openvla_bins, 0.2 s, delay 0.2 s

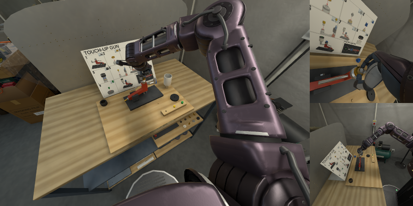R -64 -140 577, 1 64 76, 23 -75 63, 12, tips 14 22 90, 15 55 92, 5 37 53, -8 34 49, -18 34 44. Base. Camera 1380, 0 -64 -77

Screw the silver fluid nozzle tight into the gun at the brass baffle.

128 128 129 128 84 73 37 128 128 129 128 128 128 128 128 129 127 129 131 128 128 130 128 128 128
